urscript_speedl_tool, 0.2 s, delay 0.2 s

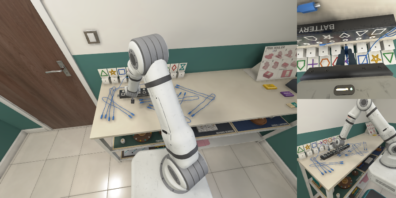R -126 609 645, -11 59 80, -99 -1 -13, 10. Base. Camera 687, 0 76 65, 100 0 0

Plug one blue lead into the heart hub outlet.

speedl(in_tool([0.019, 0.000, 0.016, 0.00, 0.00, 0.00]), a=5)
rq_move(255)
set_base([0.000, 0.000, 0.00])
